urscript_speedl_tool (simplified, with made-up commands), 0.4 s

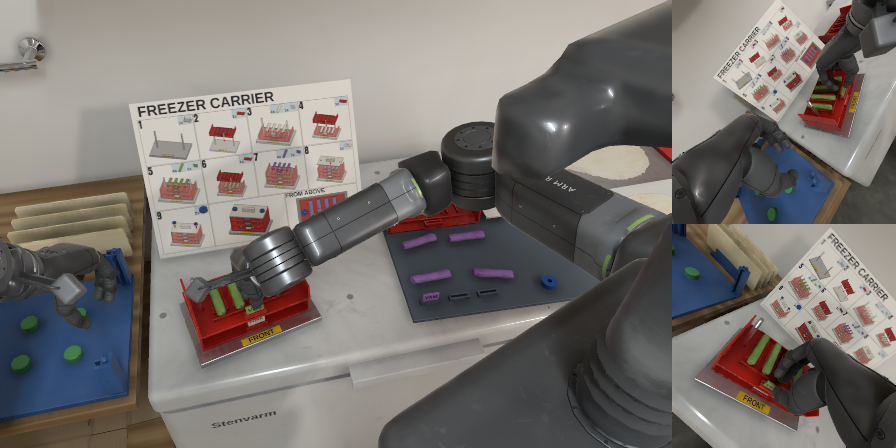R -135 685 542, -2 100 3, -43 -4 90, 11, tips 15 34 124, 24 60 125, 6 60 125, -10 41 63, -22 40 57. L -334 590 448, 0 100 0, -24 1 -97, 31, tips 15 -24 124, 23 -70 125, 6 -70 125, -10 -40 66, -21 -39 60. Base. Camera 782, 0 69 72, 100 0 0

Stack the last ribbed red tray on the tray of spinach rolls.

right: speedl(in_tool([0.001, -0.001, -0.008, 0.00, 0.00, 0.00]), a=5)
right: rq_move(223)
right: set_thumb([0.000, 0.000, 0.000])
right: set_index([0.000, 0.002, 0.001])
right: set_middle([0.000, 0.000, 0.000])
right: set_ring([0.000, -0.001, 0.004])
right: set_little([-0.001, 0.000, 0.003])
left: speedl(in_tool([0.000, 0.000, 0.000, 0.00, 0.00, 0.00]), a=5)
left: rq_move(171)
left: set_thumb([0.000, 0.000, 0.000])
left: set_index([0.000, 0.000, 0.000])
left: set_middle([0.000, 0.000, 0.000])
left: set_ring([0.000, 0.000, 0.000])
left: set_little([0.000, 0.000, 0.000])
set_base([0.000, 0.000, 0.000])
